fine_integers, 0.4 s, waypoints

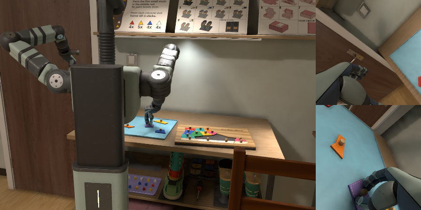R 520 -132 803, -1 0 -100, 84 54 -1, 23, tips 13 22 105, 20 57 105, 6 57 105, -9 34 55. L 440 300 1116, 0 0 -100, -100 0 0, 81, tips 13 10 103, 18 -89 104, 3 -89 105, -11 -90 102. Base. Camera -1097 -281 1364, 96 6 -26, 6 -100 2
51976,-13209,80321,-15058,-27461,165,2254,1270,2185,10491,2039,5719,10501,565,5679,10529,-862,3357,5502,44025,30007,111627,22206,-22210,-29,8060,1262,1029,10332,1775,-8900,10427,336,-8949,10526,-1056,-9013,10209,0,0,0

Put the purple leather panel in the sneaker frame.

51986,-13208,80339,-15184,-27407,120,582,1277,3190,10499,1944,4822,10586,565,4896,10536,-862,3356,5512,44050,30013,111616,22213,-22212,-35,8060,1260,1028,10332,1776,-8900,10427,336,-8949,10526,-1057,-9013,10209,1,27,3
